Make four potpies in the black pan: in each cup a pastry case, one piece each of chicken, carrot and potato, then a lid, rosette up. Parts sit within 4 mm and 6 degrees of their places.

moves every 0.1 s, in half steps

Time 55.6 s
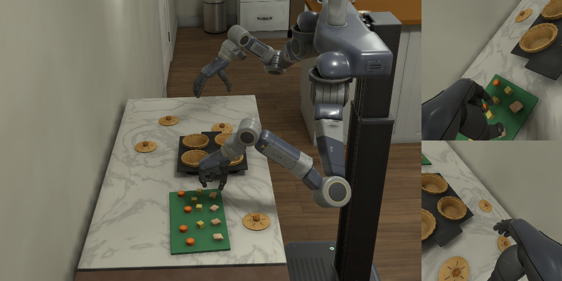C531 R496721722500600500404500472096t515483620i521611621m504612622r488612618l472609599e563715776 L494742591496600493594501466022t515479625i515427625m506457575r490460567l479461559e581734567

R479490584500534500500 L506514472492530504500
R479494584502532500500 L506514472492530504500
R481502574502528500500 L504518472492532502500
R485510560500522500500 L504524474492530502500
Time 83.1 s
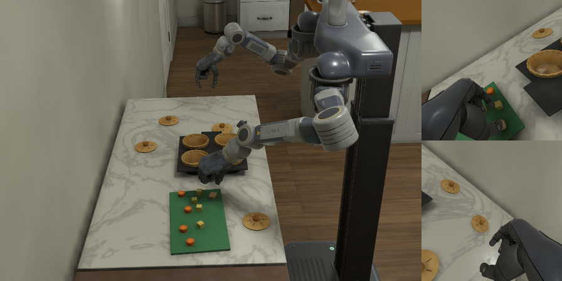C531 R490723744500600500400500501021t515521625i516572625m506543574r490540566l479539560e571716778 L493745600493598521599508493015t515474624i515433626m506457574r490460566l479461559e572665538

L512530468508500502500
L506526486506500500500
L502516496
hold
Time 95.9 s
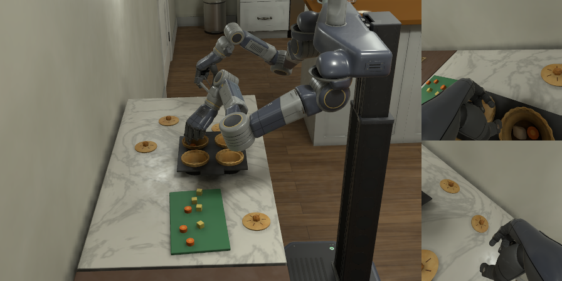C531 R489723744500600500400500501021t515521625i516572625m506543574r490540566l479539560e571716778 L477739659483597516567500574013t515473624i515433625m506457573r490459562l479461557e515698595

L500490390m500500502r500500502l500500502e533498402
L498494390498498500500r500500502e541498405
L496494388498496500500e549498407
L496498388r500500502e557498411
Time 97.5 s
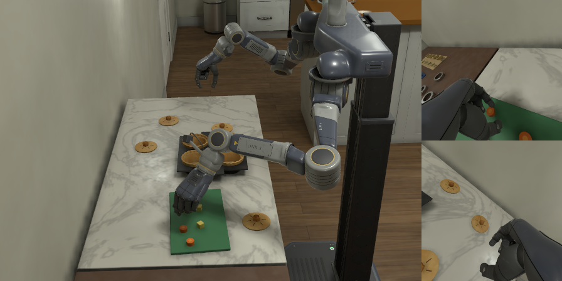C531 R489723744500600500400500501021t515521625i516572625m506543574r490540566l479539560e571716778 L472746564482597514562500578014t515473624i515432625m506457574r490460566l479461559e568696542

L495522456500498500500
L498522478
L500514492
hold
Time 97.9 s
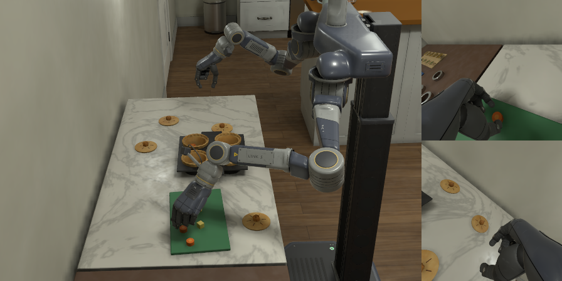C531 R489723744500600500400500501021t515521625i516572625m506543574r490540566l479539560e571716778 L471750558483597514562500579014t515473624i515432625m506457574r490460566l479461559e570698542

L502498500
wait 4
L502498502
hold
hold
hold
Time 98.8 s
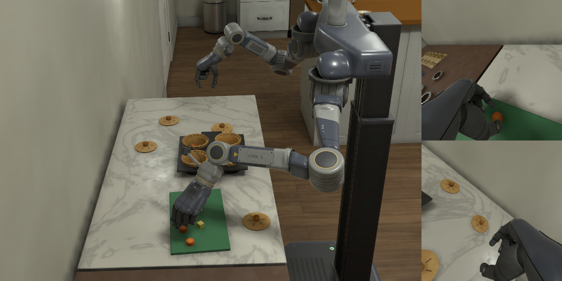C531 R489723744500600500400500501021t515521625i516572625m506543574r490540566l479539560e571716778 L471750558482597514562500579014t515473624i515432625m506457574r490460566l479461559e570698542

L502508500t500504500i500497500
L504520500
L504522502
L502518502
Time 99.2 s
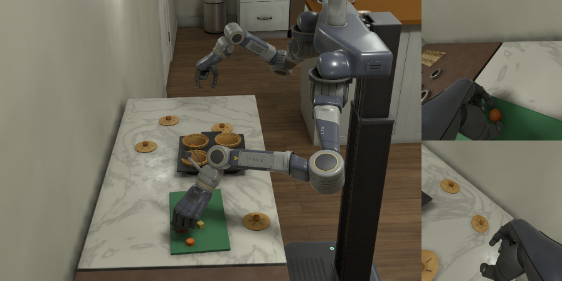C531 R489723744500600500400500501021t515521625i516572625m506543574r490540566l479539560e571716778 L471754558483597514562500579019t515477624i515429625m506457575r490460566l479461559e571700543

L500510502
hold
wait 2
Lt501491500i500507500
Lt500487500i500511500
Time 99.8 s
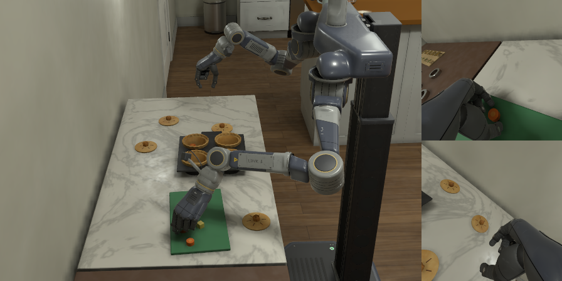C531 R489723744500600500400500501021t515521625i516572625m506543574r490540566l479539560e571716778 L471755558482597514562500579017t515476624i515430625m506457574r490460566l479461559e570701543

Lt500488500i500511500
Lt500498499i500502499
L502500498t501495498i501505498m500500498r500500498l500499498
Lm500500497r500500497l501500497
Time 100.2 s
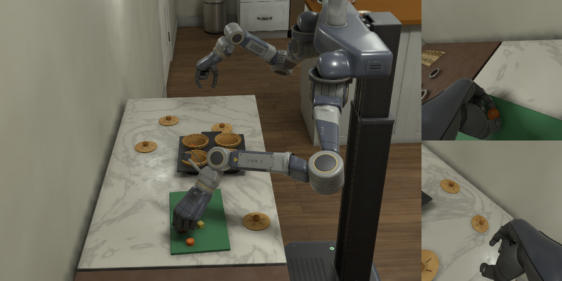C531 R489723744500600500400500501021t515521625i516572625m506543574r490540566l479539560e571716778 L471755558482597514562500579008t515470624i515436625m506457574r490460565l478461559e570701543

L504492502t501492498i501507498l501500497e500490496
L508478506m500500497r500500497l501499498
L516466520m500500497r500500497l500500498
L523462546m500500497l500500498
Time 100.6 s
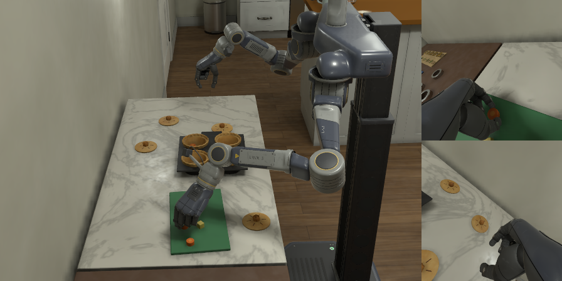C531 R489723744500600500400500501021t515521625i516572625m506543574r490540566l479539560e571716778 L473751560482597514561500579007t515469624i516436625m506457570r490460561l479460556e571699542

L527466572500502500500m500500497r500500497l500500498e488494500
L531470590e478496502
L533474598500502500500m500500497r499499498l500499498e468504508
L533478600500502500500e458506513
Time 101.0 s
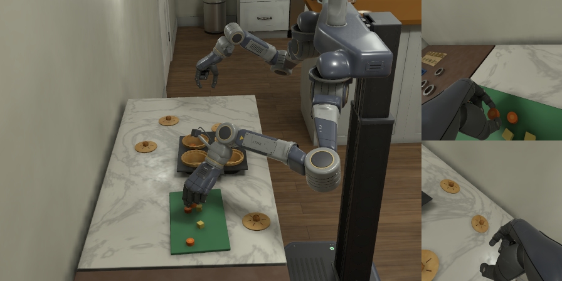C531 R489723744500600500400500501021t515521625i516572625m506543574r490540566l479539560e571716778 L479744578482597514562500578007t515469624i516436625m506456567r490460559l479460553e567699543

L533482600500502500500e446506519
L533486600500502500500m500499498r500498499l500499499e438510525
L531488602e430512533
L531488602500504500500e425512543
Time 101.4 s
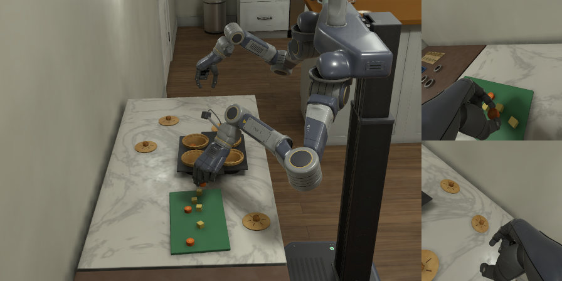C531 R489723744500600500400500501021t515521625i516572625m506543574r490540566l479539560e571716778 L486741601482597514563501577008t515469624i516436625m506456564r490458557l478459552e554701548

L531490602e421514553
L531492602e417516565
L531492602500502498500e413500569
L529494602500504498500e409472575
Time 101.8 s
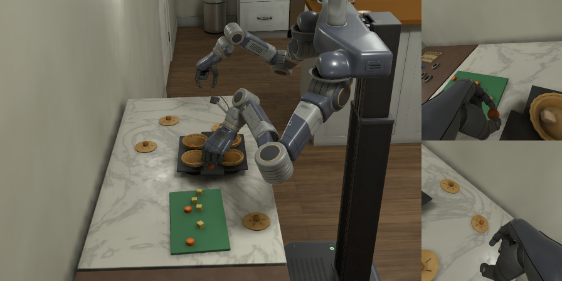C531 R489723744500600500400500501021t515521625i516572625m506543574r490540566l479539560e571716778 L493739623482597514565501576008t515469624i516436625m506456564r490458557l478459552e535703562

L529496602e407450583
L531500602502502500500e415446595
L529502602502502500500e427446605
L529502602e440444613
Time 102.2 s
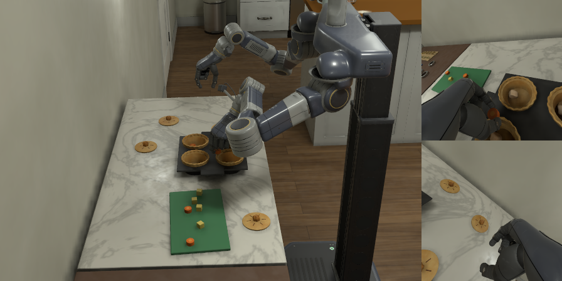C531 R489724744500600500400500501021t515521625i516572625m506543574r490540566l479539560e571716778 L499739646483597515566501575008t515469624i516436625m506456564r490458557l478459552e517692583

L529506602500504500500e454446617
L527510600e470450620
L525516594e484466610
L521522586e495494592
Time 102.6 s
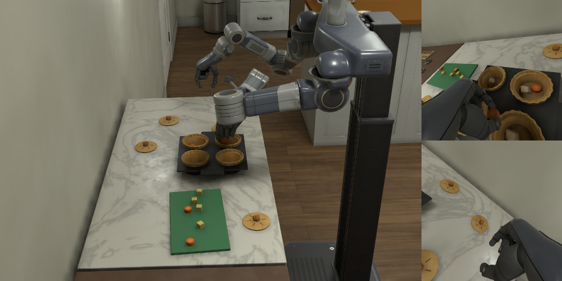C531 R489723744500600500400500501021t515521625i516572625m506543574r490540566l479539560e571716778 L504742668483597514567501574008t515469624i516436625m506456564r490458557l478459552e509681610

L513532564e503516566
L505542540502502500500e507524542
L498542520
L496534508
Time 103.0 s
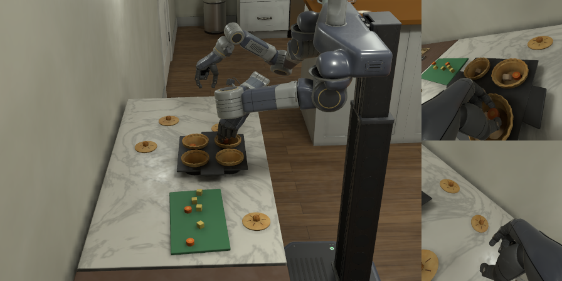C531 R489723744500600500400500501021t515521625i516572625m506543574r490540566l479539560e571716778 L506750679483597515568501574008t515469624i516436625m506456564r490458557l478459552e510686621

L498522502
hold
hold
L502498498
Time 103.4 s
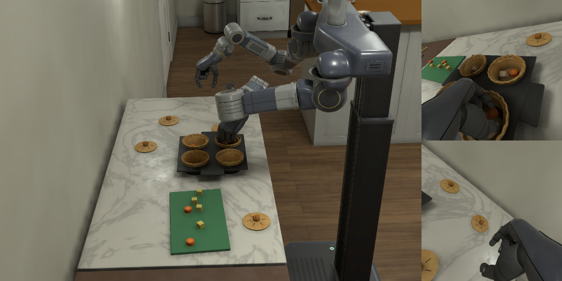C531 R489723744500600500400500501021t515521625i516572625m506543574r490540566l479539560e571716778 L505753680483597515568500573008t515469624i516436625m506456564r490458557l478459552e511687621

hold
hold
hold
L502500496
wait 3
Lt500496499i500503499
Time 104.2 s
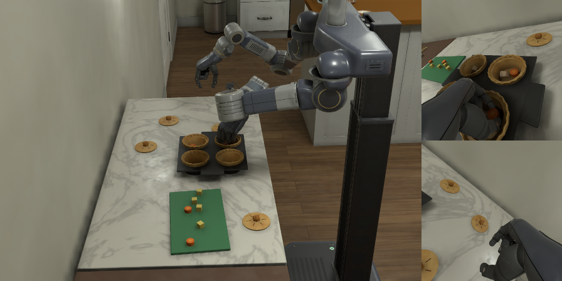C531 R489723744500600500400500501021t515521625i516572625m506543574r490540566l479539560e571716778 L505753679483597515568500573008t515469624i515436625m506456564r490458557l478459552e511688621

L502500498t500501500i500501500
Lt500502500i500499500
L502498496t500503500i500498500
L506482494i500498500
